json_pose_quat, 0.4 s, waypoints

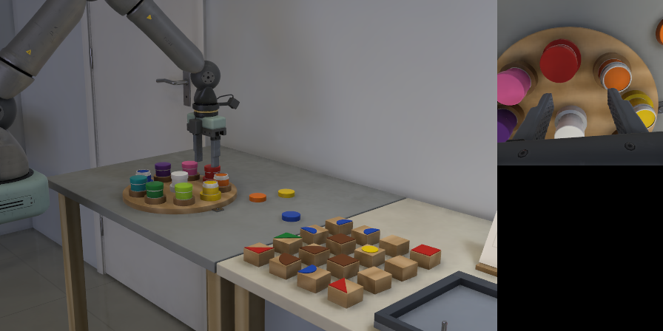R 522 -192 90, 0 0 -100, 0 -100 0, 61. Camera -478 -1511 522, 63 73 -26, 75 -66 0
{"arm": {"position": [0.522, -0.192, 0.090], "rotation": [0.002, -1.000, 0.001, 0.000], "gripper": 0.061}}

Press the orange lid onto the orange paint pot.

{"arm": {"position": [0.580, -0.330, 0.072], "rotation": [0.000, -1.000, 0.001, -0.001]}}
